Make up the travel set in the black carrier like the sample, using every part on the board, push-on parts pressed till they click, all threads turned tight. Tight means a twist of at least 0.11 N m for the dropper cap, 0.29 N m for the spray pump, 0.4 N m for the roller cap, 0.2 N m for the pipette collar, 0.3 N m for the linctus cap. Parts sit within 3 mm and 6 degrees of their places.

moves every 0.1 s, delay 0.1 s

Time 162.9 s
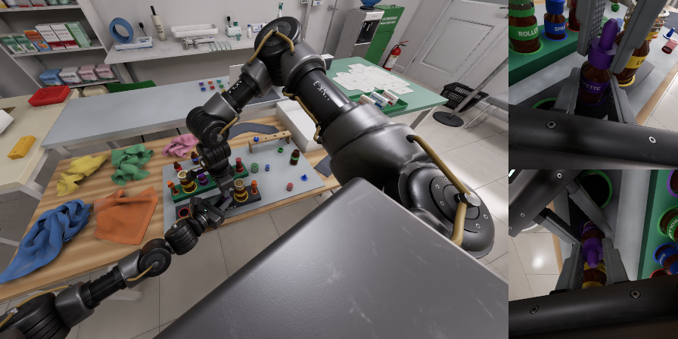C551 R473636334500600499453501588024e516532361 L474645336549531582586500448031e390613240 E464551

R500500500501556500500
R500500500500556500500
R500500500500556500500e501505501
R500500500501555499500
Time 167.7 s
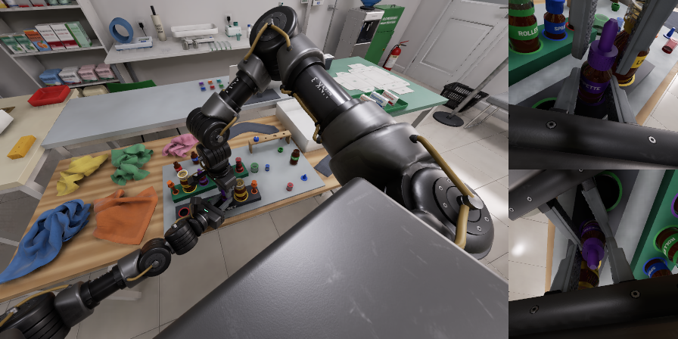C551 R473636334500600500426500567032e513528359 L474645336549531582586500448031e390613240 E464551

R500500500500500500500
R500500500500500500482
hold
hold
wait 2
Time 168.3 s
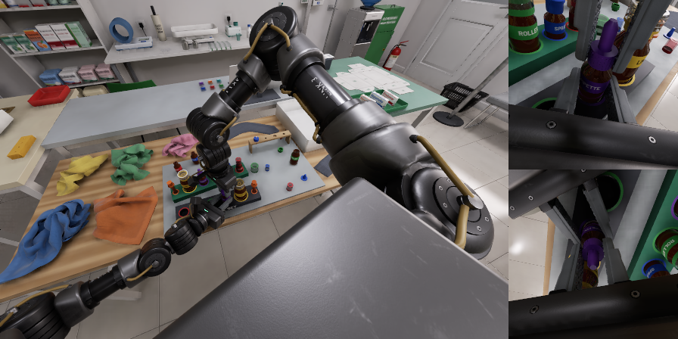C551 R473636334500600500426501567024e513528359 L474645336549531582586500448031e390613240 E464551

hold
R500500500500512500500
R500500500500532500500
R500500500501548500500
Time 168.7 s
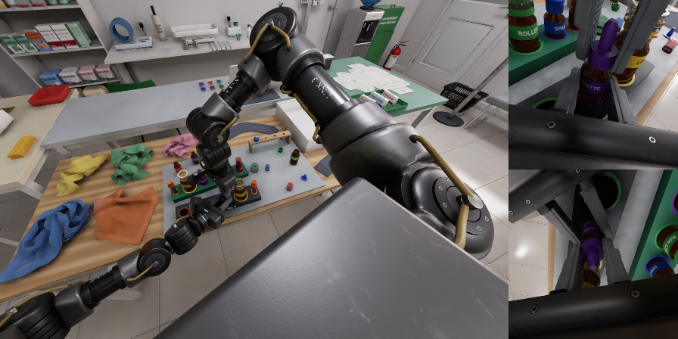C551 R473637334500600500440501580024e514529359 L474645336549531582586500448031e390613240 E464551

R500500500501554500500
R500500500501554500500
R500500500500555500500
R500500500500556500500e502505502
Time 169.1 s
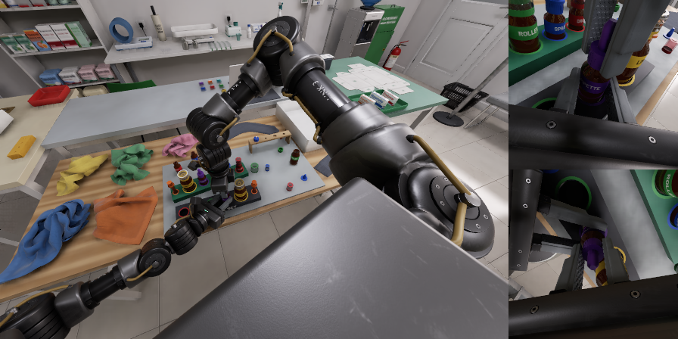C551 R473637334500600500513500599024e516533361 L474645336549530582586500448031e390613240 E464551

R500500500501555500500
R500500500501554499500
R500500500500554499500
R500500500500555500500e503505502
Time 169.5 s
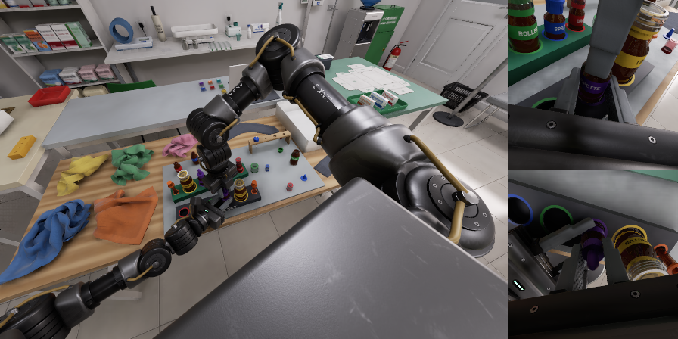C551 R473637334500600500572500569024e516535361 L474645336549530582586500448031e390614240 E464551

R501500500501555500500
R501500500501554499500
R500500500500554499500
R500500500500555499500e502505502
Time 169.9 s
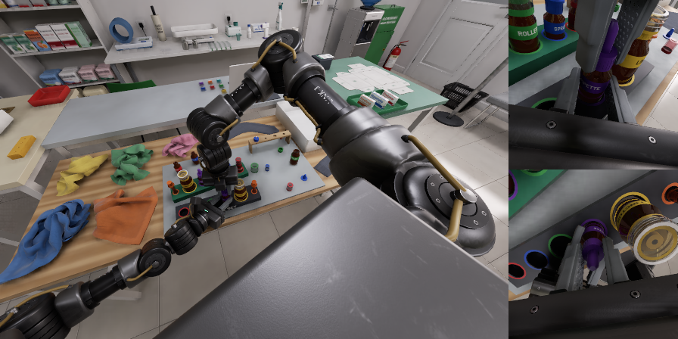C551 R473637334500600500599500489024e518538363 L474645336549530582586500448031e390613240 E464551

R500500500500555500500
R500500500500555499500
R500500500500555499500e499504500
R500500500500551499500
